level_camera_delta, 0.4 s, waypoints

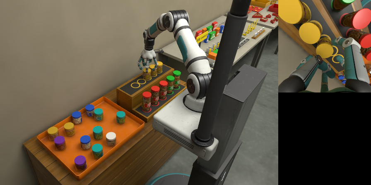R 92 896 1471, 0 100 1, -66 0 -75, 63, tips 0 28 100, 43 -14 147, 26 37 147, -27 36 147, -43 -14 147. Base. Camera 1141, 2 61 79, 100 -4 0

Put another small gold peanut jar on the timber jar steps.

R500477500499500500499t500500501i500500500m500500500r500500500l500500500 B500500500
